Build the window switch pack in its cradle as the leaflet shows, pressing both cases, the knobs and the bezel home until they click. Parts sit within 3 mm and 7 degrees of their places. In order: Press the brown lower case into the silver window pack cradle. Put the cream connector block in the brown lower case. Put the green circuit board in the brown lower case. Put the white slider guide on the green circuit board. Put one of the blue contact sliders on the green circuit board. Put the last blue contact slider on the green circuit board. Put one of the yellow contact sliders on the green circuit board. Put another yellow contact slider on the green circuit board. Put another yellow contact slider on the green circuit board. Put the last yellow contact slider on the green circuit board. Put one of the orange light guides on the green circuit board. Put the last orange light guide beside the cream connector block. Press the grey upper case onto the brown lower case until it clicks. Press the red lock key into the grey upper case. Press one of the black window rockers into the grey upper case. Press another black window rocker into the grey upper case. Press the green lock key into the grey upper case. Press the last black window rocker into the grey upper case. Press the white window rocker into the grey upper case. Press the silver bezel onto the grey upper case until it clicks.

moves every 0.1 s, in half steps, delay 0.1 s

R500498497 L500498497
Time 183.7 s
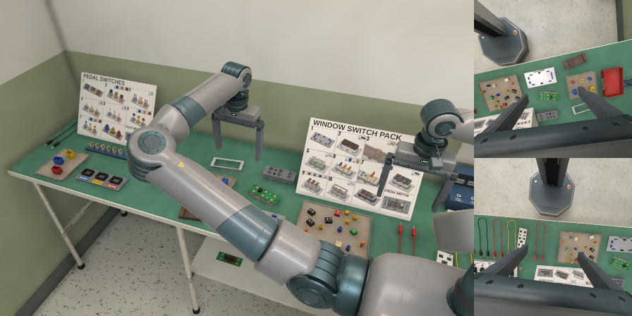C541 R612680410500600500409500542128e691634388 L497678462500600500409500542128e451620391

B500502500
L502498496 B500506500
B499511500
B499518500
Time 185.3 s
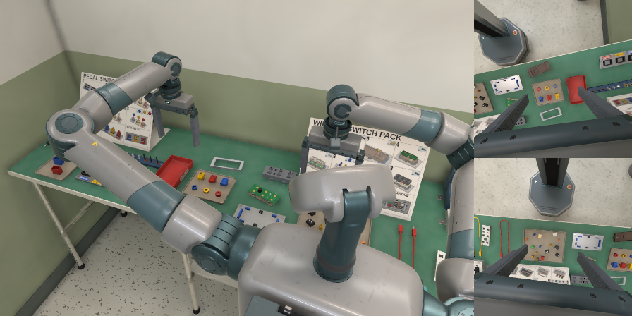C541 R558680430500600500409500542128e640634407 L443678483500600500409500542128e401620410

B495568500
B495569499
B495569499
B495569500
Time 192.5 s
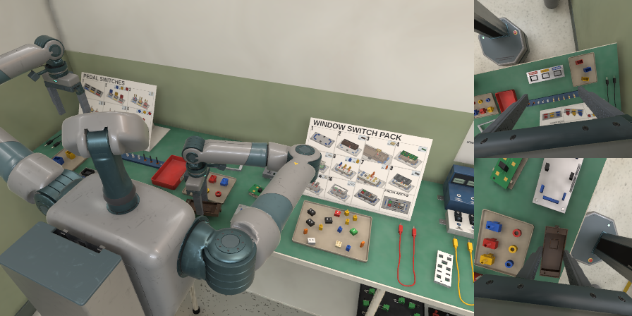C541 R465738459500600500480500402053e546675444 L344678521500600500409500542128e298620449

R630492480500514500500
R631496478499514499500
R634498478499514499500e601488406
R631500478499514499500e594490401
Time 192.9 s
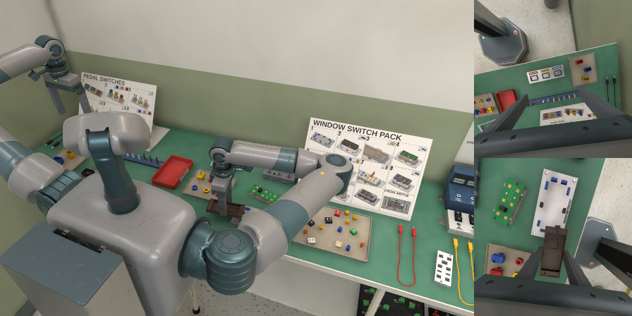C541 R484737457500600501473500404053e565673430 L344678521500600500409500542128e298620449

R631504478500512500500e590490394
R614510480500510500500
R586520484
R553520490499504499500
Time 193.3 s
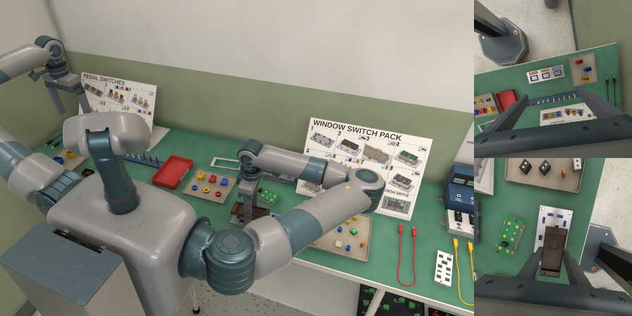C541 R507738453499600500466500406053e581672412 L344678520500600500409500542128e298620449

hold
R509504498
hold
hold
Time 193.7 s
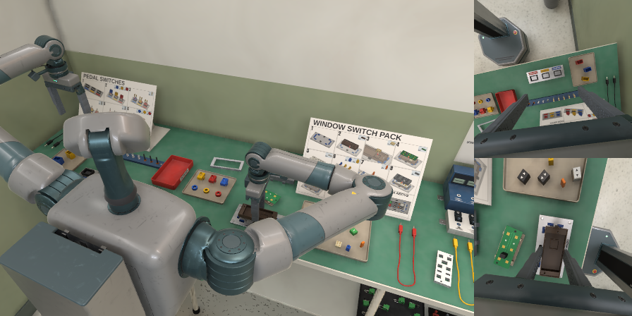C541 R513740452500600499465500406053e585673407 L344678521500600500409500542128e298620449

hold
R503504500503502500500
R504510504
R503516503
R501516501
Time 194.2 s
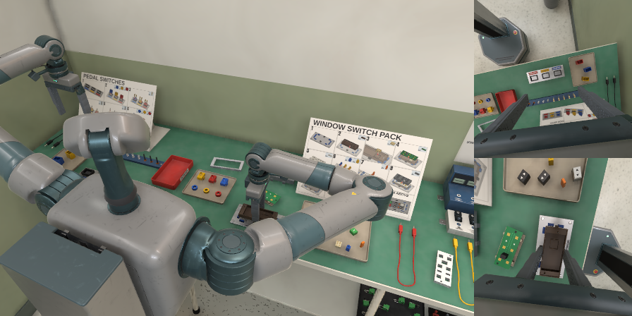C541 R514741453500600500464500407053e585673407 L344678521500600500409500542128e298620449

R500516500
R500516497
hold
hold
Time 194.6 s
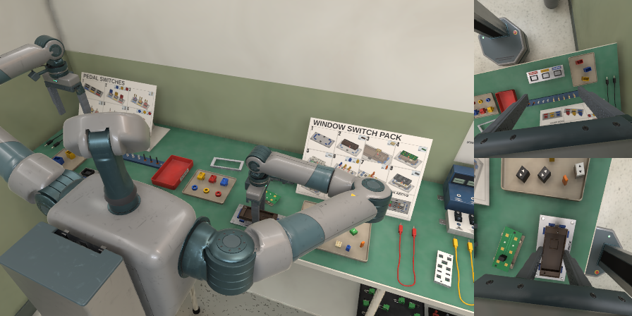C541 R514744453500600501464501407053e585675406 L344678521500600500409500542128e298620449

R501500499
hold
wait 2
R500502497
R500506497
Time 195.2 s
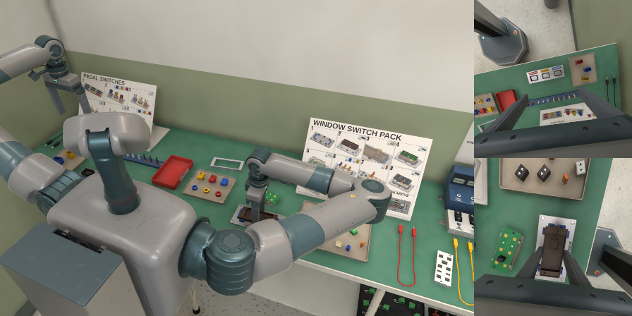C541 R514745453500600501464501407053e585676406 L344678521500600500409500542128e298620449

R500510497
R501510499
R501514499
R501518499
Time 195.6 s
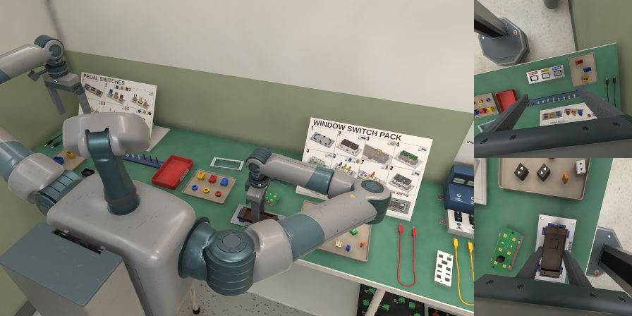C541 R514746453500600500464500407053e585676406 L344678520500600500409500542128e298620449

hold
hold
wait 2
R500506497
R500498497
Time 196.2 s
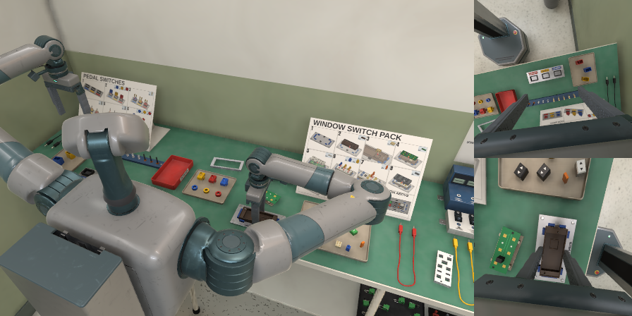C541 R514746453500600500464500407053e585677406 L344678520500600500409500542128e298620450

R500494497
R500490497
hold
hold
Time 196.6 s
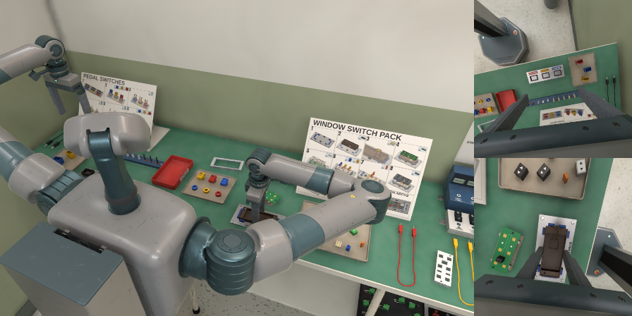C541 R514746453500600500464500407053e585676406 L344678521500600500409500542128e298620449

R500498497
hold
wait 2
R500498497500500500500
hold
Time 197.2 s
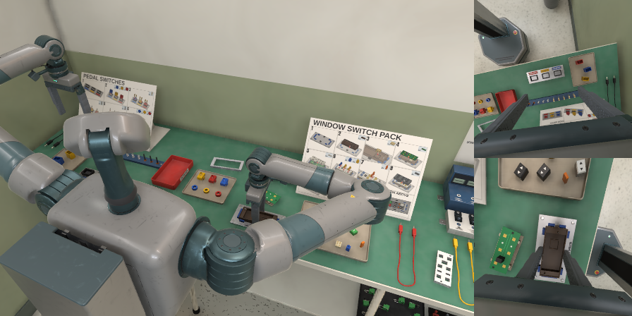C541 R514746453500600500464500407053e585677406 L344678521500600500409500542128e298620449

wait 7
R500498497500500500510
hold
hold
hold
R501492499
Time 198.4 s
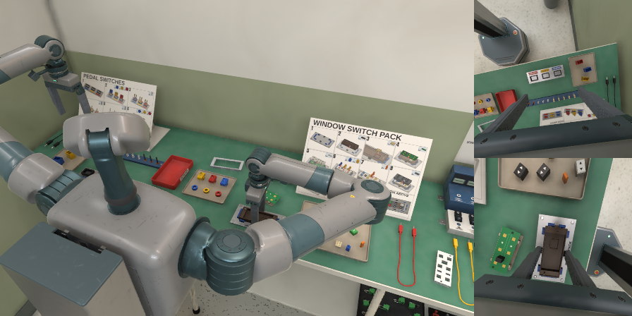C541 R513746453500600500464500407063e585676406 L344678521500600500409500542128e298620449

R501476499
R501462499
R500462497
R504466496
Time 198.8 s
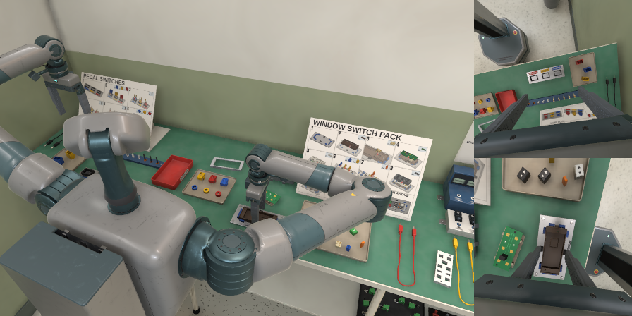C541 R514742453500600500464500407063e585675407 L344678521500600500409500542128e298620449

R510466493
R530466486
R562474471
R599486454501502501468
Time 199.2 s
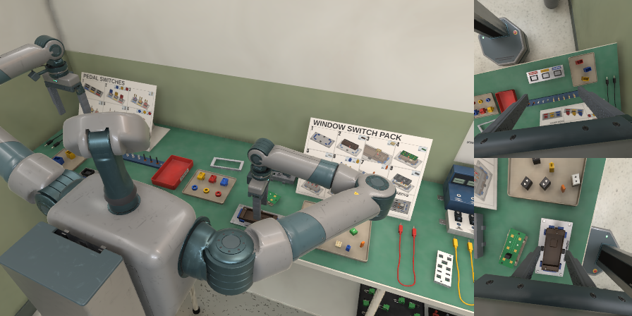C541 R515737453500600500464500407063e586671405 L344678521500600500409500542128e298620449

R628494441
R646496435500504500500
R654498431e549482340
R655498430499504499500
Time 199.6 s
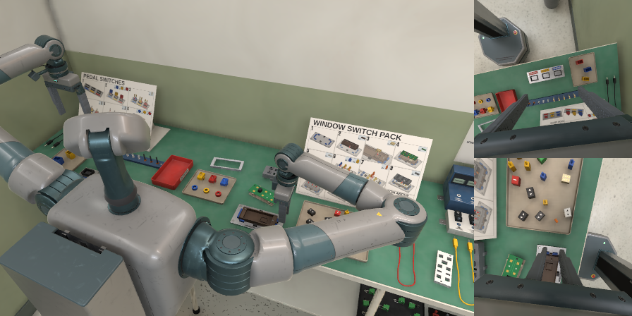C541 R538735443499600501463500407031e596669384 L344678520500600500409500542128e298620449

R655500430
R651500431500504500500
R645504434501504499500
R625510444
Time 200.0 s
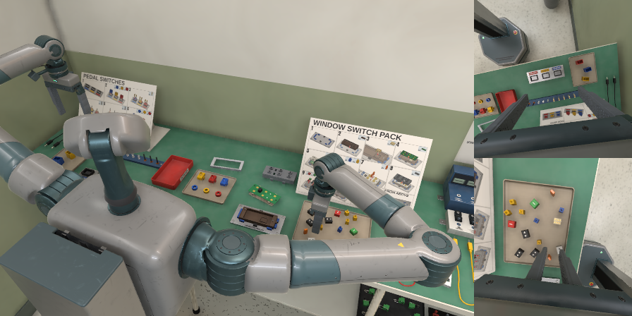C541 R562735433499600500461500408031e601667356 L344678520500600500409500542128e298620449

R590520459500502497500
R552522477
R522514488
hold
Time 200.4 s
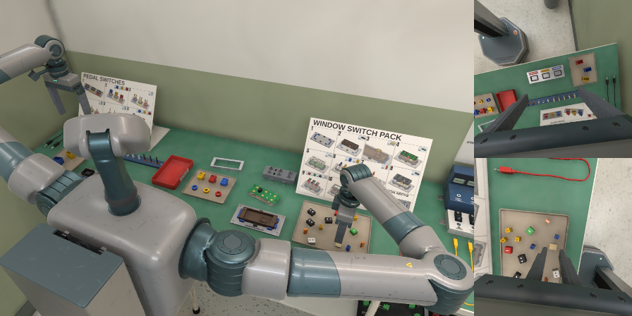C541 R579738425499600501460501408031e601666342 L344678520500600500409500542128e298620449

hold
R500498497
hold
R500506500
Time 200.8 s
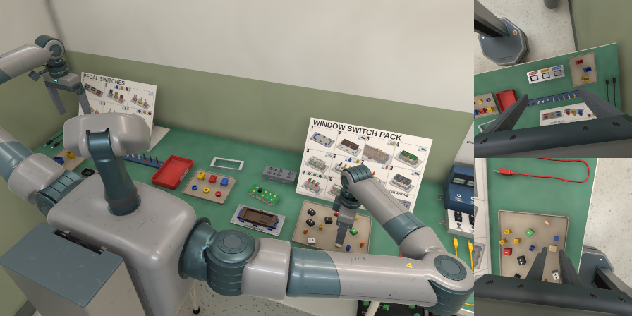C541 R580739424500600501460501408031e600667341 L344678520500600500409500542128e298620449

R500522500500504500500
R500536500
R499544499500504500500
R499540499
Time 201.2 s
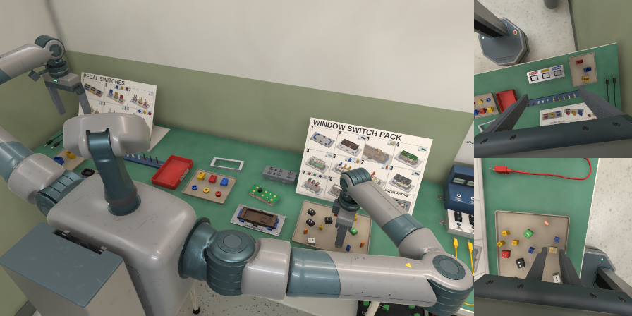C541 R580743424500600500458500409031e600668342 L344678520500600500409500542128e298620449

R499528499
R500514497
R500506497
hold
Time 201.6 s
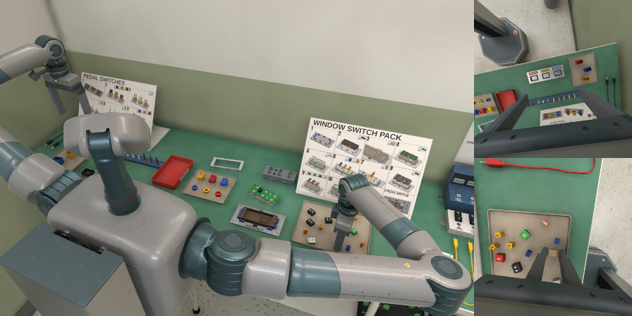C541 R580748424500600500458500409031e600669342 L344678520500600500409500542128e298620449

hold
R500498500500500500482
hold
hold
hold
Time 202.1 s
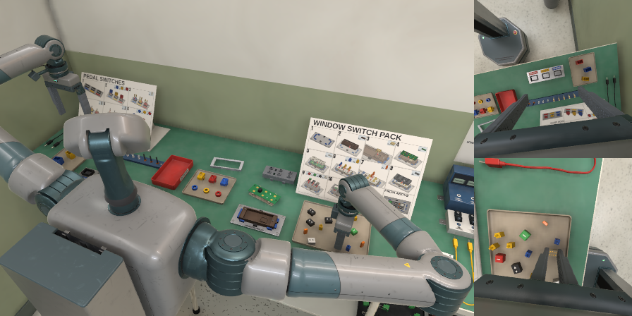C541 R580748424500600500458500409021e600670342 L344678520500600500409500542128e298620449

R499486499e501488501
R499460499
R489444502500502500500
R470446511500508500500
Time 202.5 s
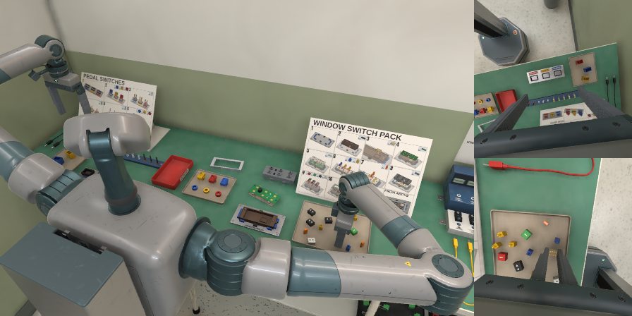C541 R580746425500600500458500409021e600668342 L344678520500600500409500542128e298620449

R441462524500526500500
R407476538500552500500
R387488548500574500500
R379494551499588501500
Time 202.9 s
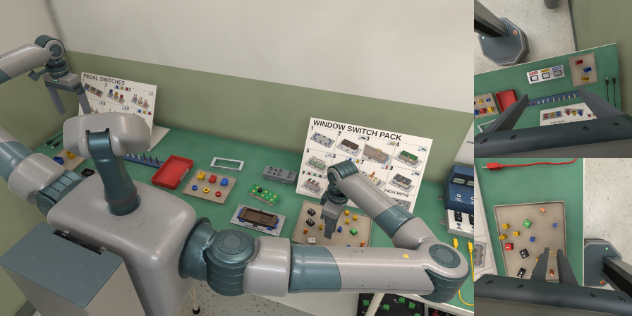C541 R572738428500600501445501416021e601667348 L344678520500600500409500542128e298620450

R380498549499596501500e490512617
R383498547501600501500e483508618
R386498547501600501500
R384498548501600501500
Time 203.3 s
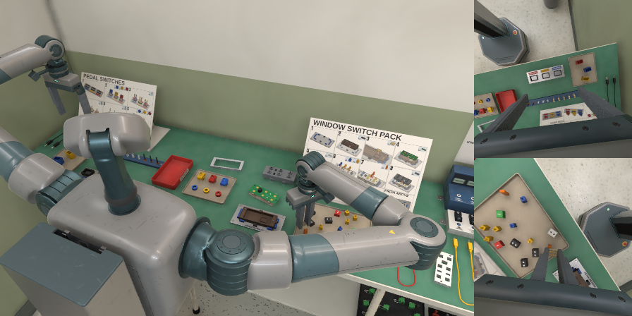C541 R551738437501600500410501457021e600669368 L344678521500600500409500542128e298620449

R381500551501598501500
R381504551500590500500
R390506545500574500500
R413516535501550501500
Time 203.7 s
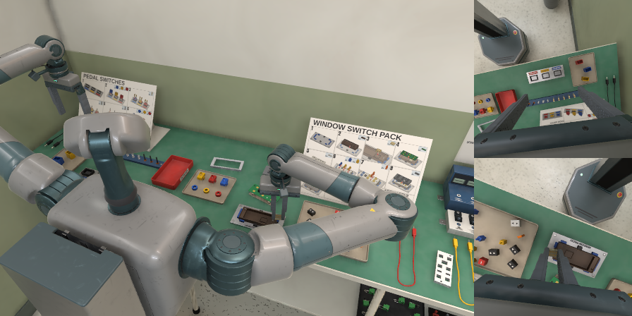C541 R531738446501600500401501514021e593672390 L344678521500600500409500542128e298620449

R448526520501526501500
R474528507501510501500
hold
R499506499
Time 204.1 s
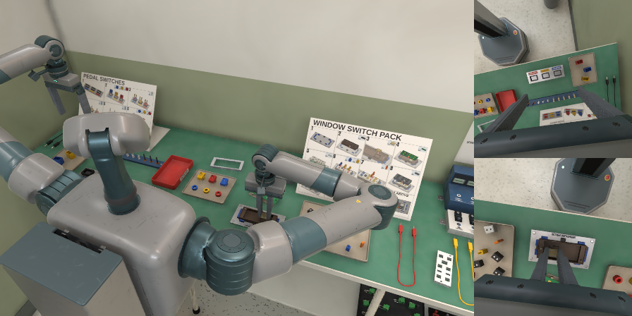C541 R519742451501600500407501536021e587676402 L344678521500600500409500542128e298620449

hold
hold
R500504497
R502508496501500501500
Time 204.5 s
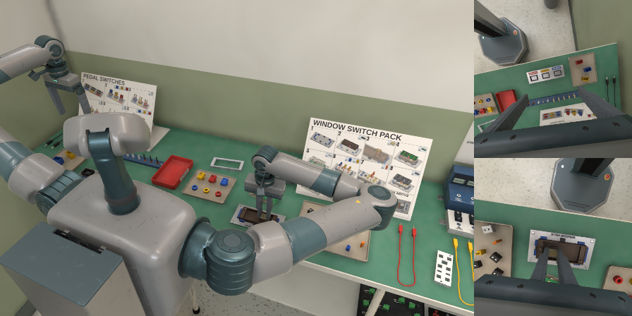C541 R519743452500600500407501536021e587677402 L344678521500600500409500542128e298620449

R502512496
R502512496
R500512497
R500512497
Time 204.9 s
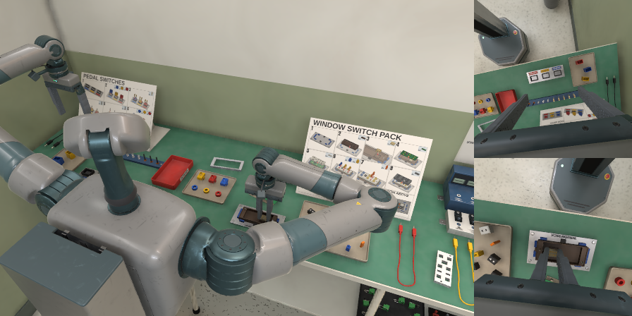C541 R519745451500600500407500536021e587678401 L344678521500600500409500542128e298620449

L500498497
R501504499
hold
hold
R501502499
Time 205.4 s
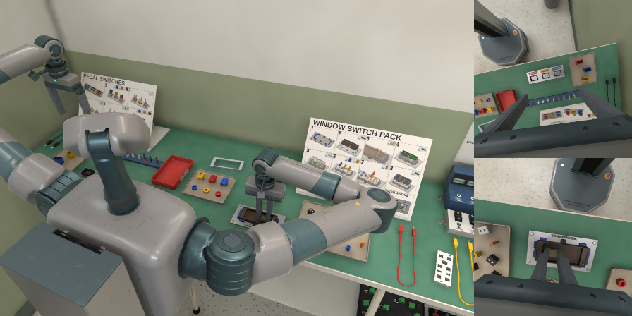C541 R519746451500600500407500536021e587679401 L344678520500600500409500542128e298620449

hold
R501500499
R501500499500500500510
R501500499500500500505
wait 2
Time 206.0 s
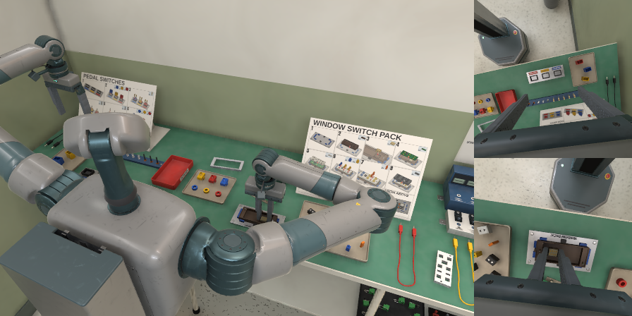C541 R519746451500600500407500536026e587679401 L344678521500600500409500542128e298620449

R500496497
R500482497
R500466497e501476504
R500460497e503474503
R500464497e501476504
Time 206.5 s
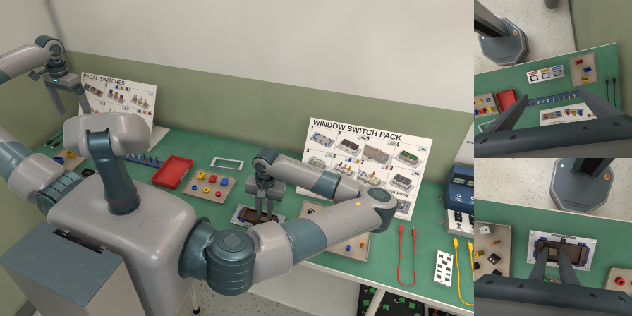C541 R519745451500600500407500536026e587678401 L344678521500600500409500542128e298620449

R500468500e500482506
R501466510e498482510
R498472534500506500500e489480526
R498482564500512500500e477490543
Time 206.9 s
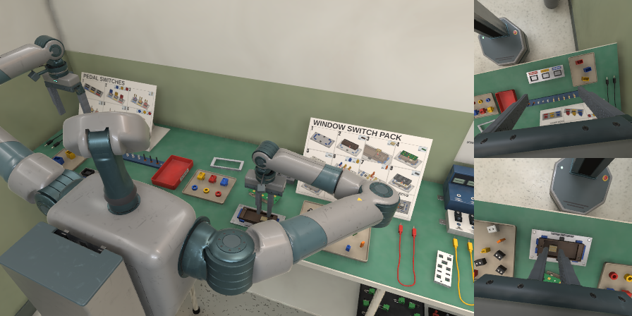C541 R519738451500600500407500536026e588673402 L344678521500600500409500542128e298620449

R495490602500524500500e461494565
R492494628501532499500
R492500634501534499500
R494506624501532499500
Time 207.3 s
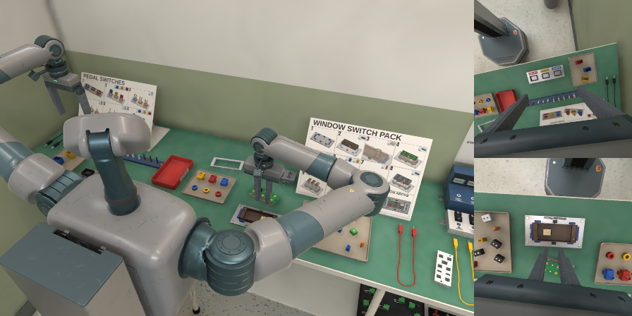C541 R518735464500600500410500544026e582672412 L344678521500600500409500542128e298620449

R495512593503522500500
R497518559503514500500
R500514527
R501508507
